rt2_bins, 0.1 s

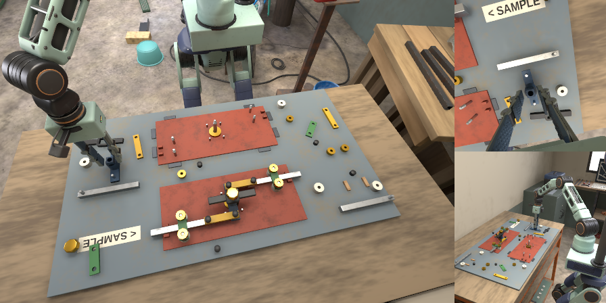R 482 -399 68, 0 0 -100, 2 -100 0, 37. Base. Camera 856 -158 615, -50 14 -85, 22 97 2

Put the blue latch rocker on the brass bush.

0 128 128 128 128 128 128 239 128 128 128
